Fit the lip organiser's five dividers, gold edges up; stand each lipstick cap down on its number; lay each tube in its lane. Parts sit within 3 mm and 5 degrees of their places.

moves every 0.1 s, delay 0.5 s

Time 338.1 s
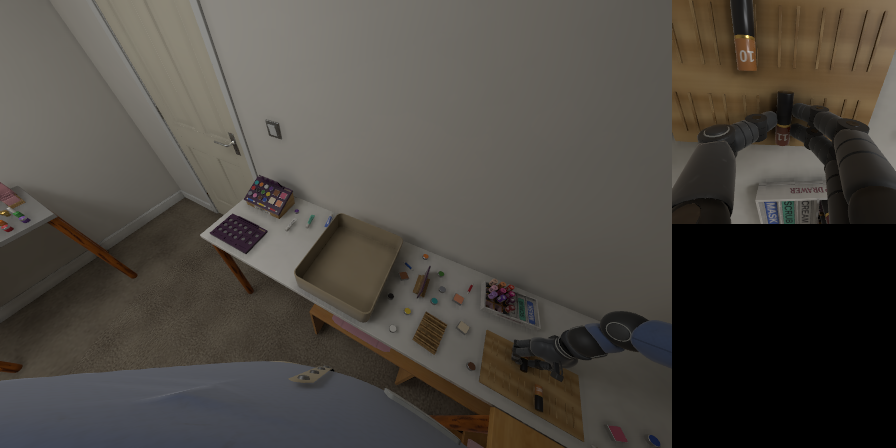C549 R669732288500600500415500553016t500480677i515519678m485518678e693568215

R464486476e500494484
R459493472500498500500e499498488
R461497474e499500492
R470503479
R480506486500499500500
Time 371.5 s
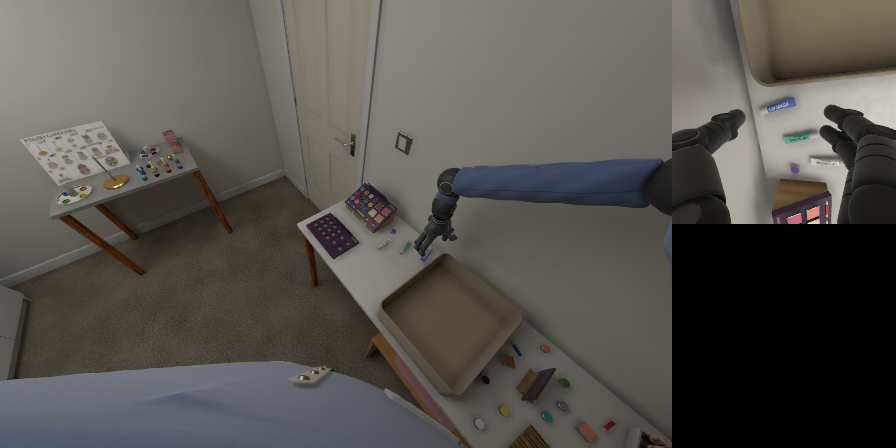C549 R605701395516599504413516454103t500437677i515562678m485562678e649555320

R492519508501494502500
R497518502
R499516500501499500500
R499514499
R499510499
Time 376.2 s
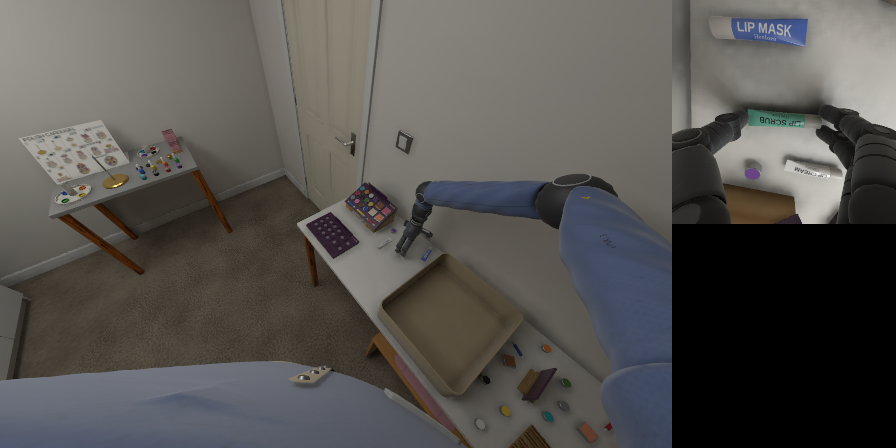C549 R590733414499600499433499426092t500442676i515555678m485556678e624580334

R499479499
R500477499
R499478499
R502478495
R508478486
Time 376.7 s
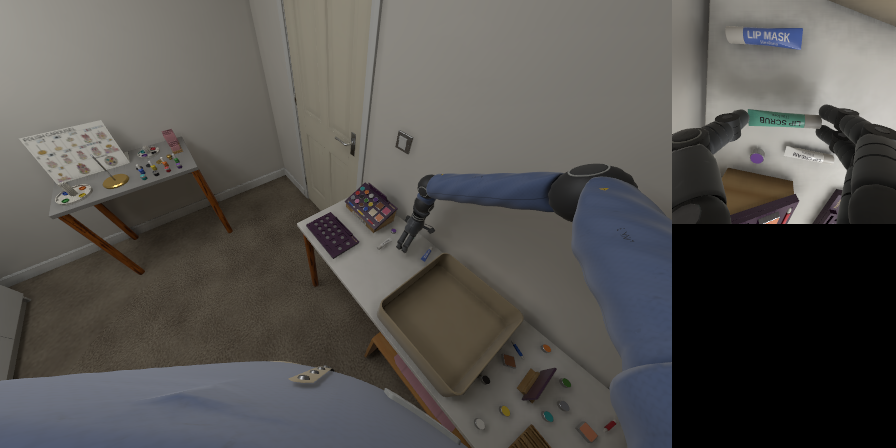C549 R590724414499600500433499426092t500442676i515555678m485556678e627574334

R518479473
R526480462499501501500e537484475
R531482456e540483470
R532484454499501501500e540486467
R532485454e538487466
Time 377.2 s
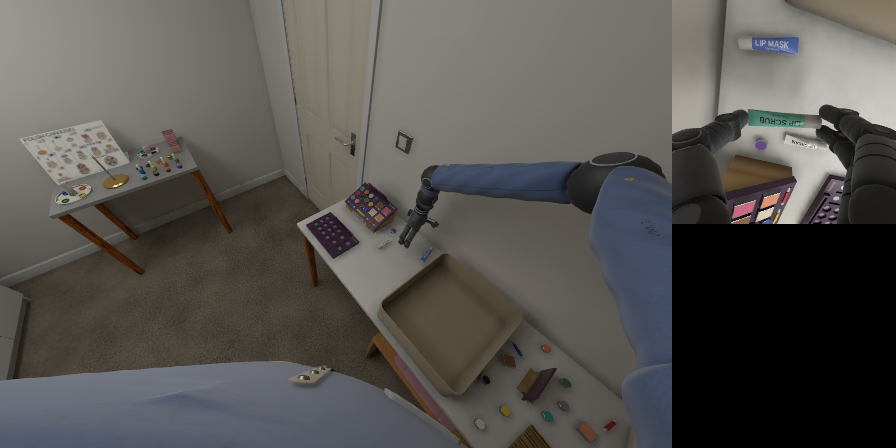C549 R590714413499600500433499426092t500442676i515555678m485556678e632566332

R532487453498501500500
R531489454
R532492453499501501500
R532493454499501501500
R532494454e531503456
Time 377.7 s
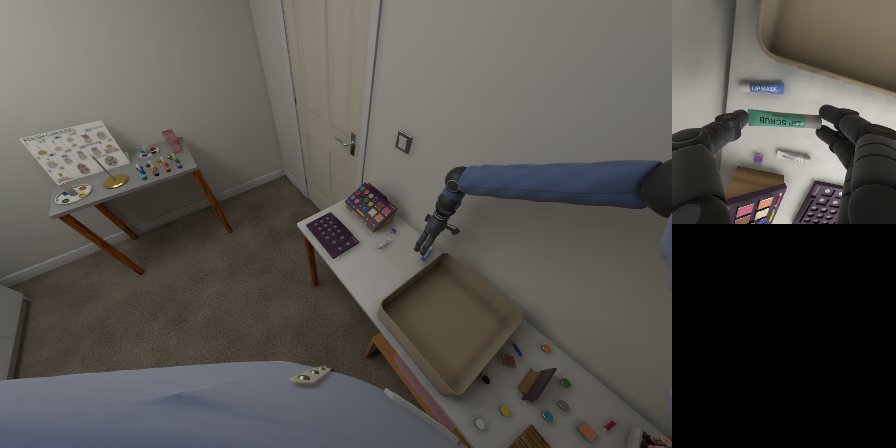C549 R604704395499600500432499427092t500442676i515555678m485556678e651557318

R531495454498501501500e530507452
R532497453e529506449
R533497454e525500452
R532498454499501500500
R531497454
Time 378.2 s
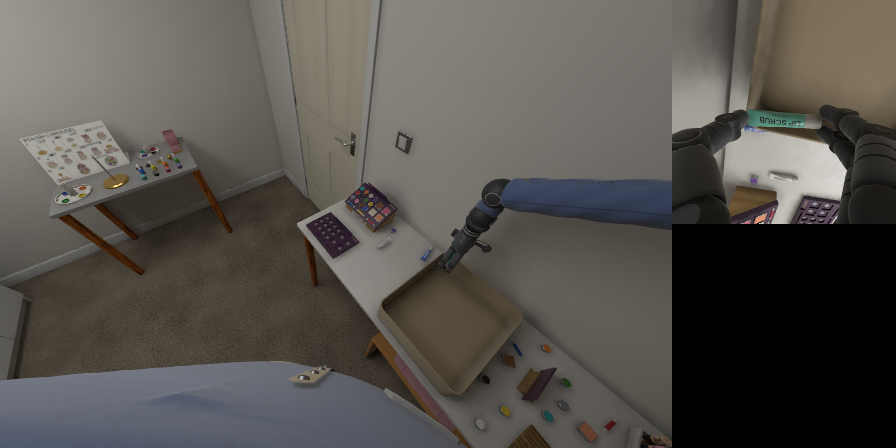C549 R621699371498600499431498428092t500442676i515555678m485556678e670551296

R531499453
R532499454499501500500e518510443
R532499454499501501500
R532500453
R532500453499501500500
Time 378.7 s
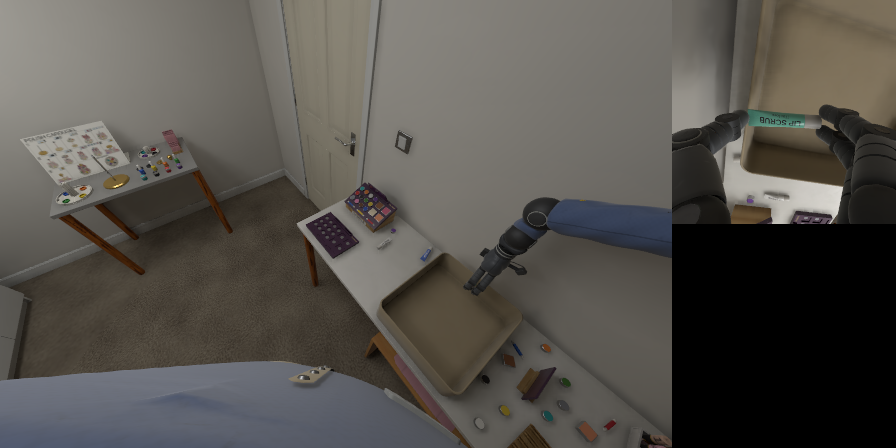C549 R637698348497600498430496429092t500442676i515555678m485556678e683552270

R531500455499501500500
R532500454499501500500
R532500454499501500500
R533500453499501500500
R531500454
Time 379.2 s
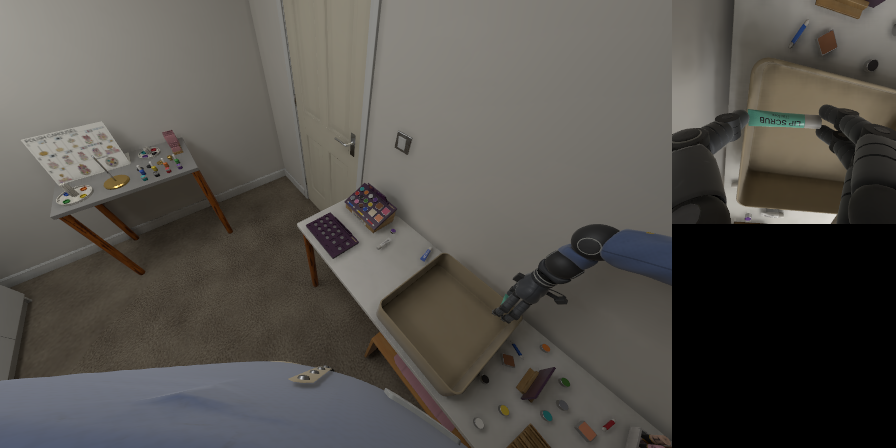C549 R654699324495600497429494430092t500442676i515555678m485556678e692555241

R531500454499501500500
R532501454
R532501454499501500500
R532501453499501500500
R531500454
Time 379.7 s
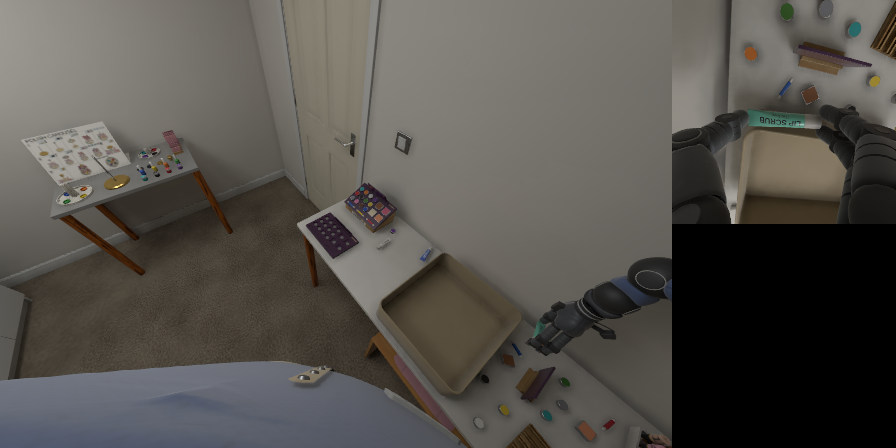C549 R671700300495600496428493431092t500442676i515555678m485556678e694555214

R532501453499501500500
R532501453
R532501454499501500500
R532501453
R531501454499501500500e490502473
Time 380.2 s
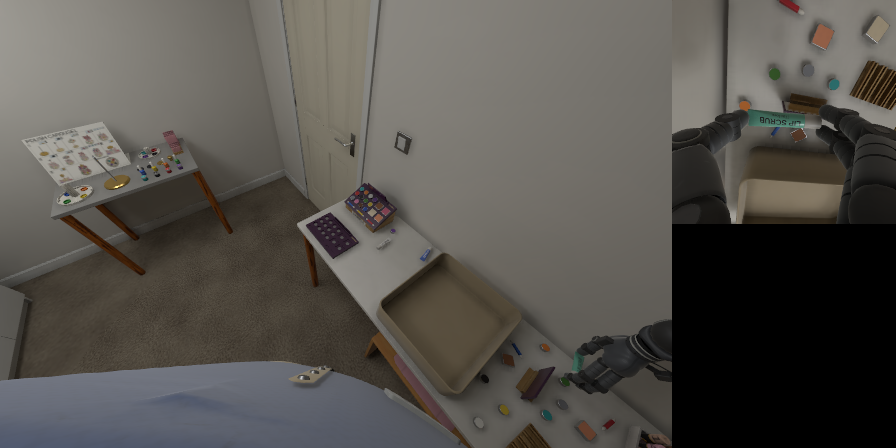C549 R688701277494600495427492432092t500442676i515555678m485556678e691555190

R531501455
R532501454499501500500
R532501453
R531503454499501500500
R531503454e494500489
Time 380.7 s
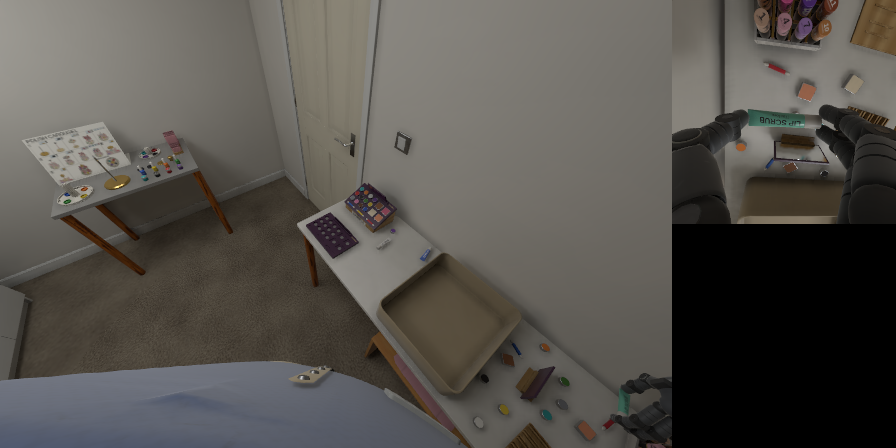C549 R705702253493600494426490433092t500442676i515555678m485556678e686554172

R532503454e496502491
R531503455499501500500
R527504459
R522504467
R515505477
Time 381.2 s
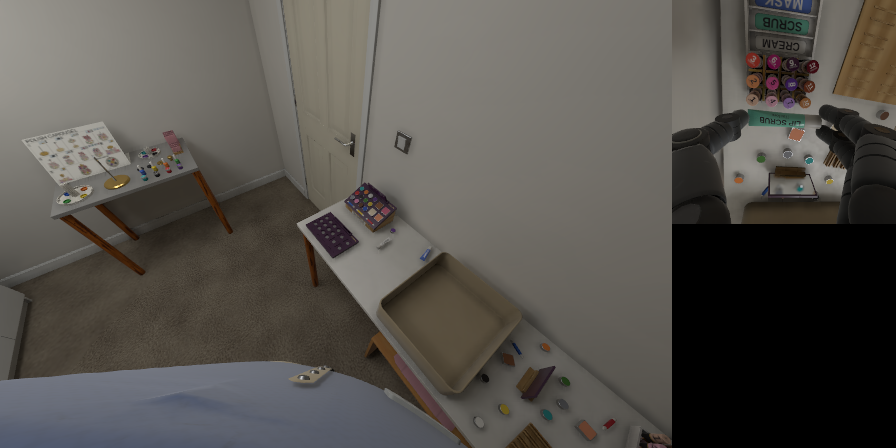C549 R721703229492599493425489434092t500442676i515555678m485556678e681553160

R508506487
R503505494
hold
hold
hold
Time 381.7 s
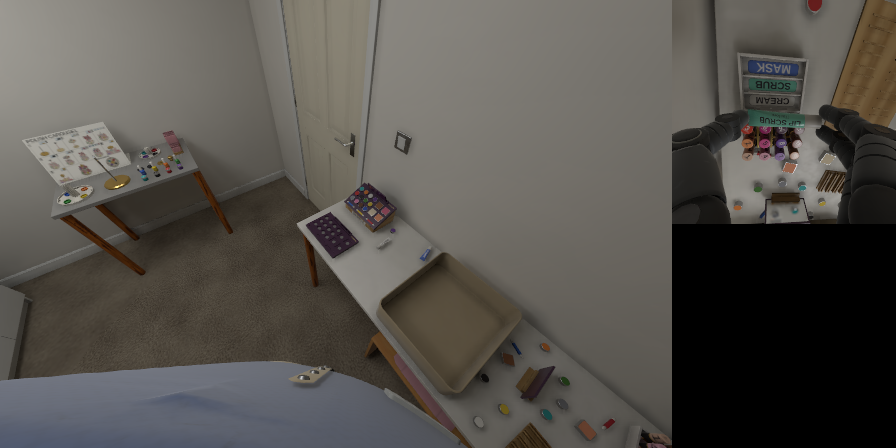C549 R737707208490599492425488435092t500442676i515555678m485556678e679553157

hold
hold
R500499497500501500500
R501502496500502500500
R500510496
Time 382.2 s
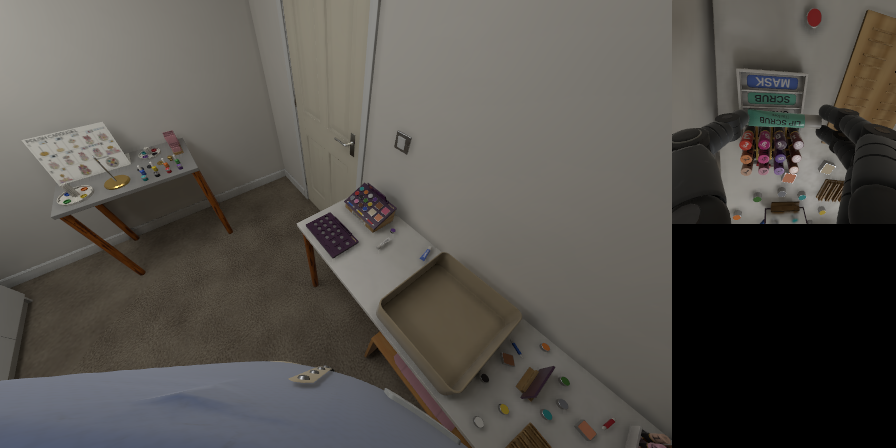C549 R739709204491599492425488435092t500442676i515555678m485556678e680553158

R499519498e512501525
R499524499e513502530
R498525500
R498522500
R499516500
R498511498
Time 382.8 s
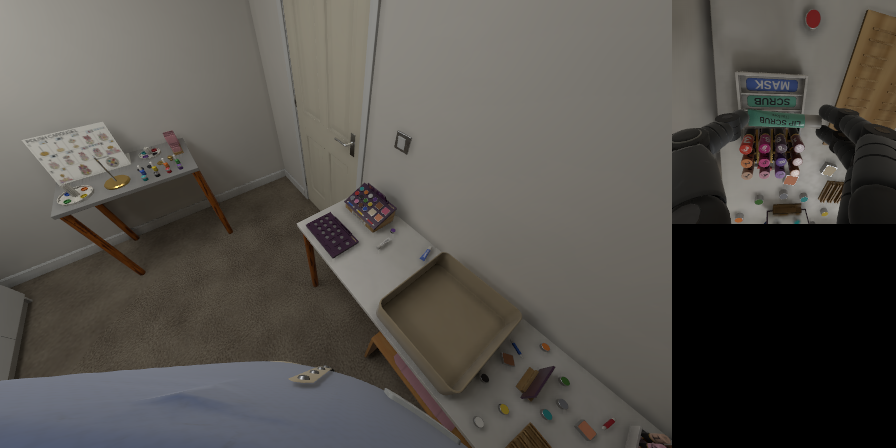C549 R740711203491599492424488437092t500442676i515555678m485556678e681554159

R498507499
R499503500
R499501500
hold
hold
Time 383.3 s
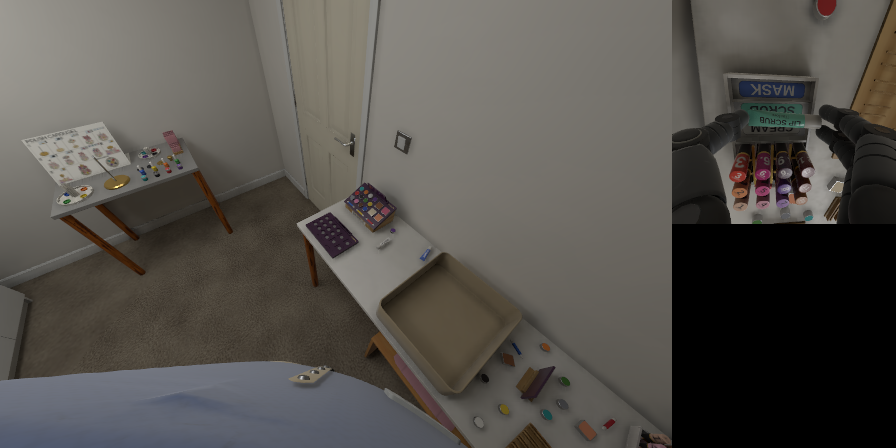C549 R740724203490599492424487437092t500442676i515555678m485556678e685555169

hold
hold
hold
R498499499500499500500
R498500499500498501500
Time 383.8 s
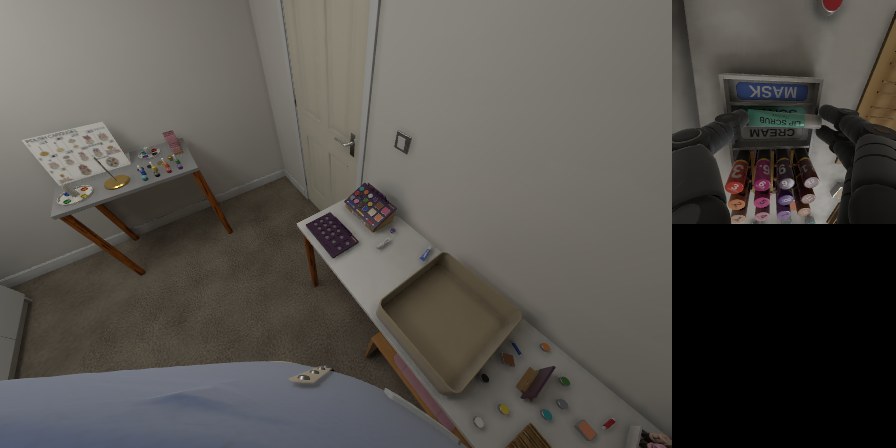C549 R740727203491599492424488437092t500442676i515555678m485556678e686556172

R499499499500498501500
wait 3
R498498499t500503500i500498500m500497500
Rt500499500i500499500m500499500
Rt500498500i500502500m500502500
Rt500498500i500503500m500503500
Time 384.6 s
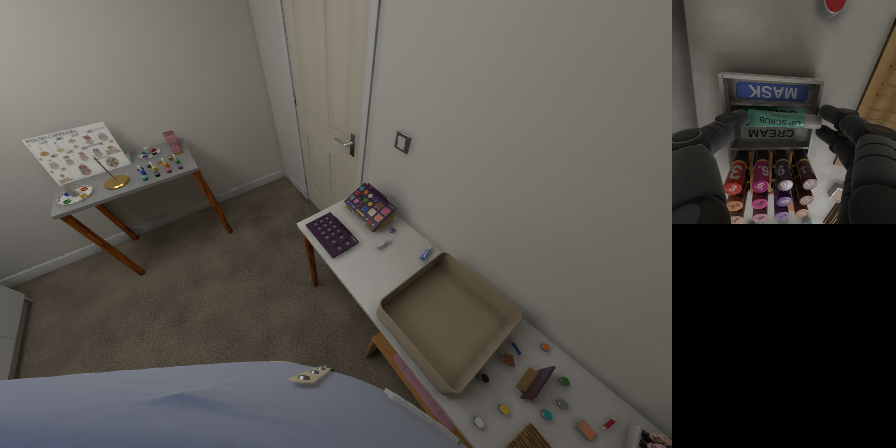C549 R740727203490599492425487435092t500442676i515555678m485556678e686556173

hold
Ri500503500
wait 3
R498498499
hold
R498498499
R497496499501500497500
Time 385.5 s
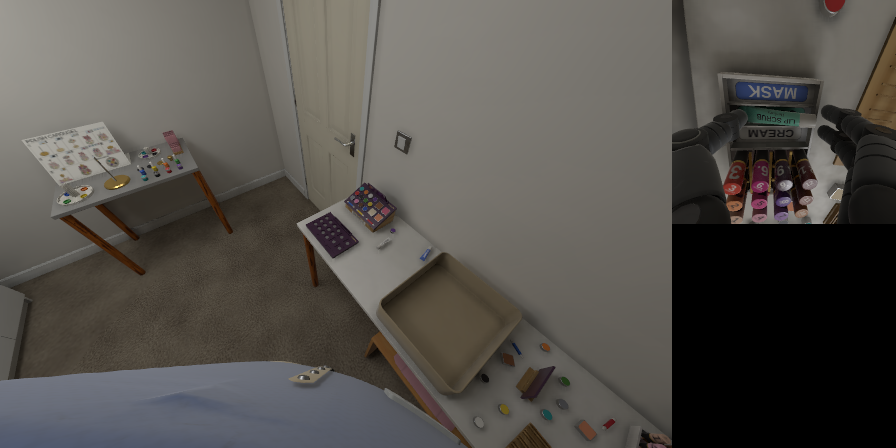C549 R740727203490599492425487435097t500439676i515559678m485559678e686556172

R496493497504501491500
R496490494505502488500
R499490491504501488500e493488478
R502492493502500491500
R504496494501500495500
R506499500
R506499502
R505499504
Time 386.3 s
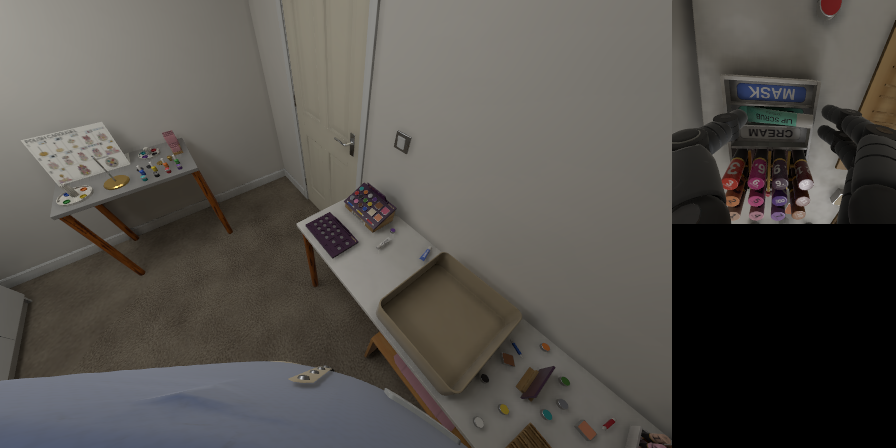C549 R739725201499600495424497436097t500439676i515559678m485559678e682553163

R504498505
R504498505
R503498504
R502499502
R502499502
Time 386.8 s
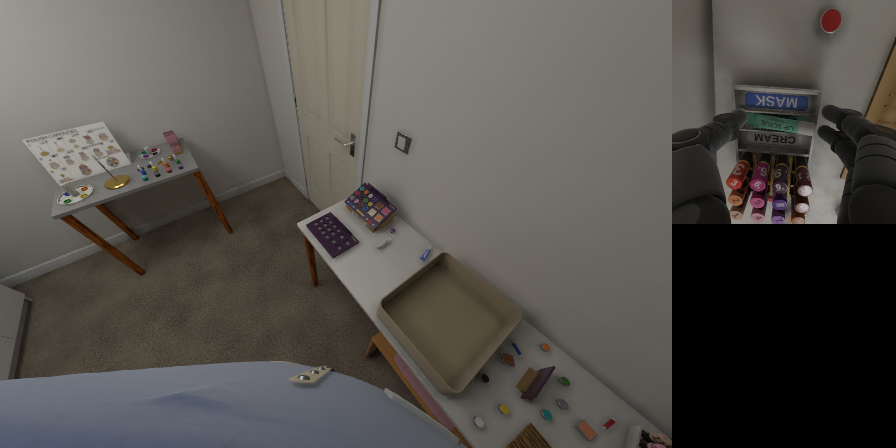C549 R742724200508600497424504436097t500439676i515559678m485559678e681550160

hold
R501499501
R500498500
R499496500m500499501
R497492498
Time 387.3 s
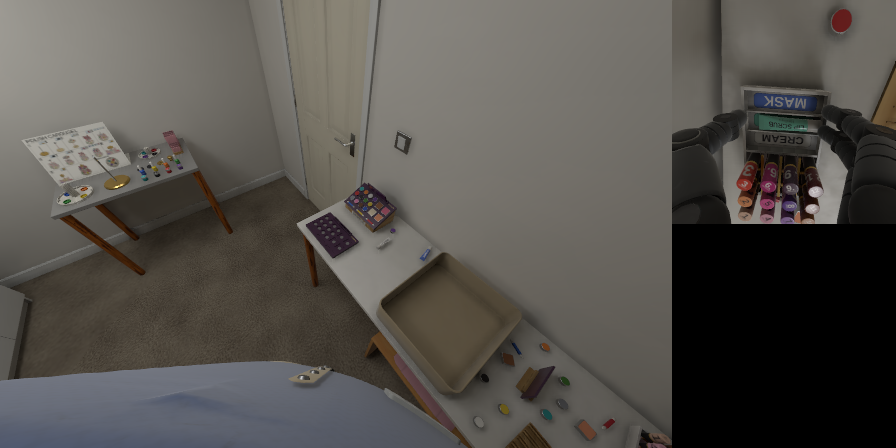C549 R745724202508600497424504436097t500439676i515559678m485559678e682551163

R496487497
R496484497
R497485499
R498489500
R499494500
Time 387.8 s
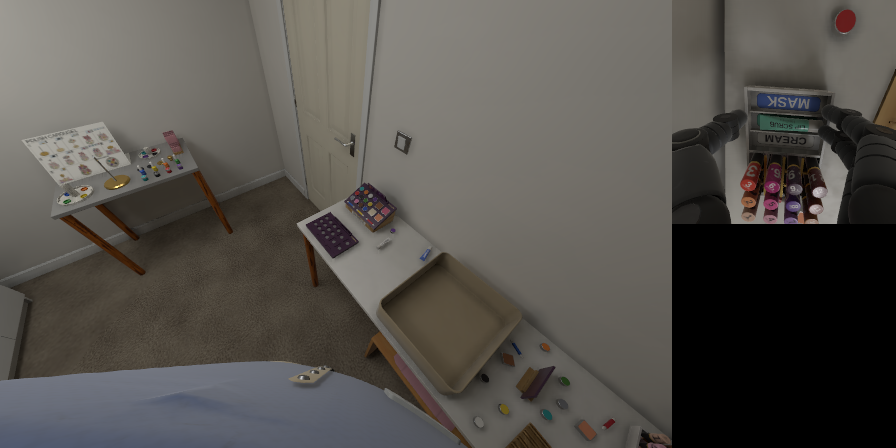C549 R746724203508600497424504436098t500439676i515559678m485559678e683552163

R499497500
hold
hold
R497501498
R495505497
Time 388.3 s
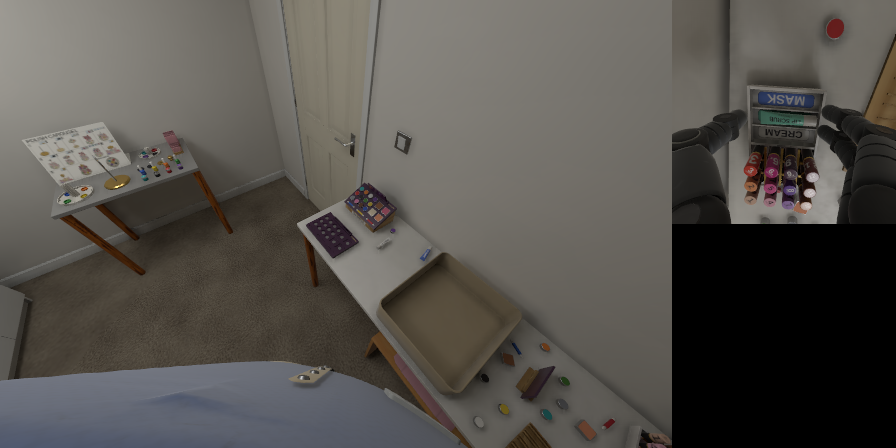C549 R745718202508600498424505436097t500439676i515559678m485559678e681549158

R496509497
R498511499
R499509499
R499505499
R500501500
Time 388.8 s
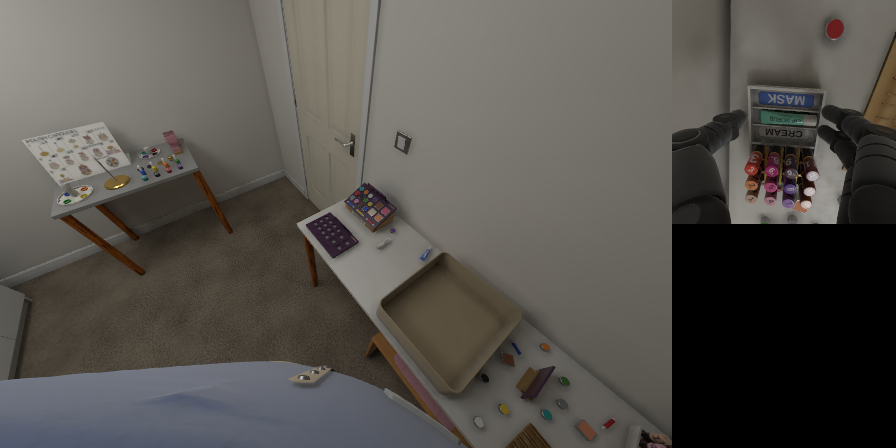C549 R745718202508600497424504436097t500439676i515559678m485559678e680549158

R500500501
R501499502
R501499502
R501498501
R500498501
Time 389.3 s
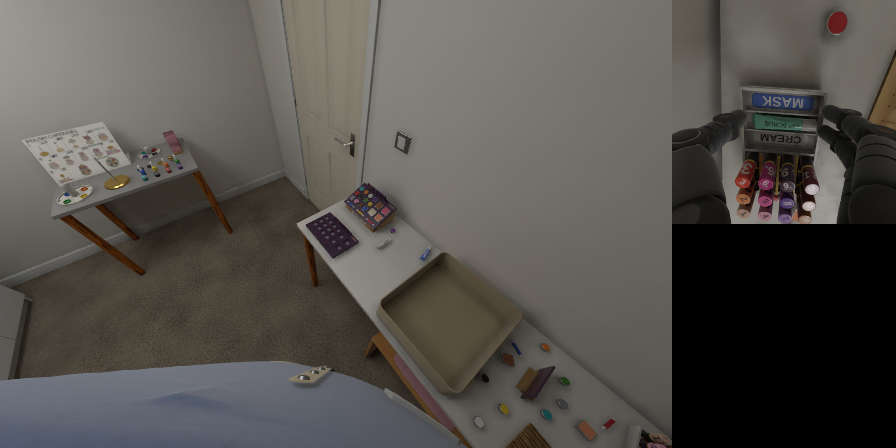C549 R744724201508600497424504436097t500439676i515559678m485559678e682551161

R500498501
R500498501
R500498501
R500498501
R499497500
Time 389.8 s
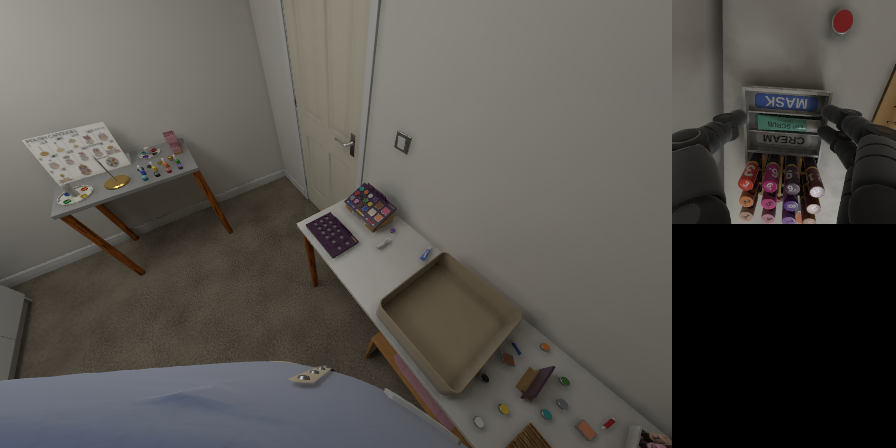C549 R745724202508600497424504436097t500439676i515559678m485559678e682551163

R498494498
R497489498
R496485498
R496485498
R498487498e499502497
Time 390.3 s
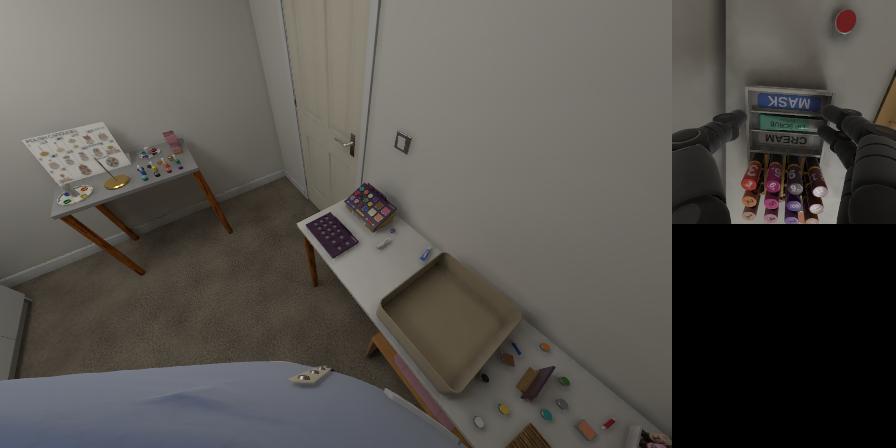C549 R746724203508600497424504436097t500439676i515559678m485559678e683551164

R499492499e500504500
R499496500
hold
R498498500
hold
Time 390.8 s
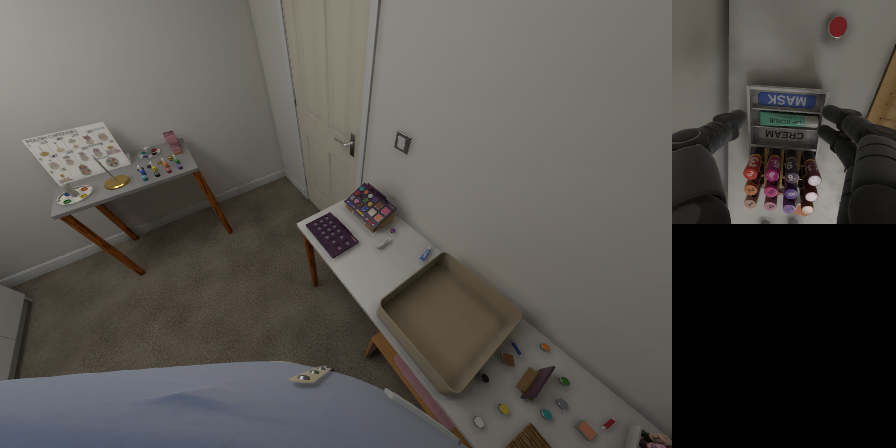C549 R745719203508600497424505436097t500439676i515559678m485559678e681549159

hold
R497504498
R495509496
R496512497500499500500
R498512498
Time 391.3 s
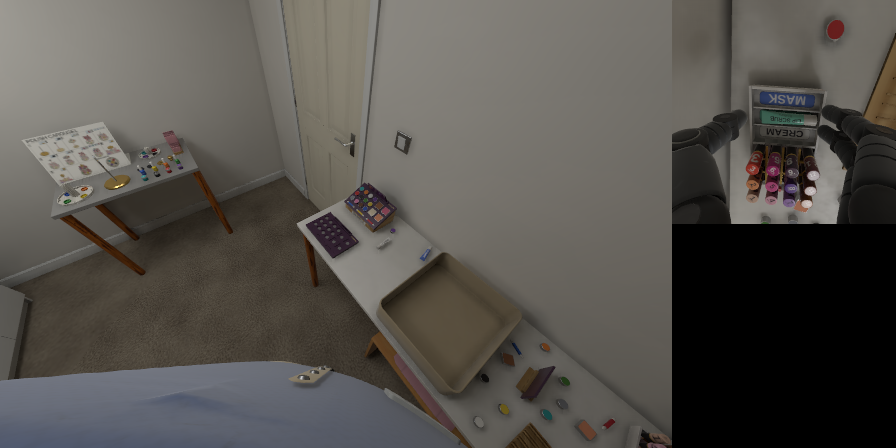C549 R745718203508600497424504436097t500439676i515559678m485559678e680549158

R499509500
R498505499
R498502500
R498501499
hold
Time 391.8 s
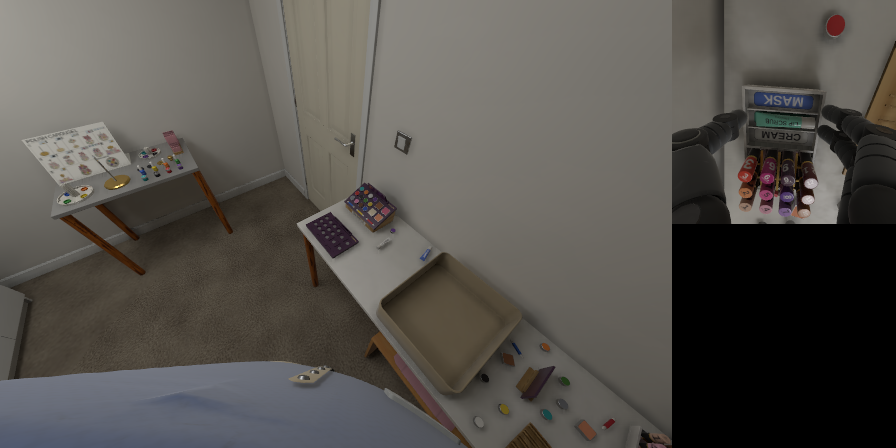C549 R744722202508600498424504435097t500439676i515559678m485559678e681550160

hold
hold
R499498500m500501499
hold
R500497501
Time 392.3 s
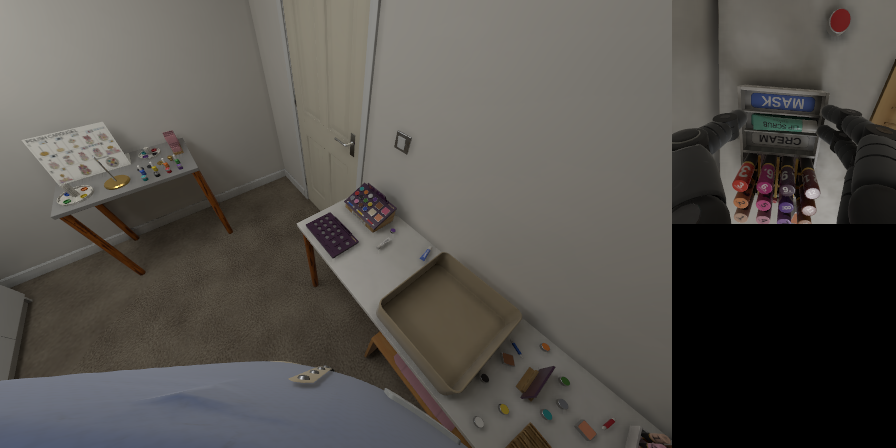C549 R744725202508600497424504435097t500439676i515559678m485558678e682551162

R501497501
R501498501
R501499501m500500501
R500499501
R500498501
hold
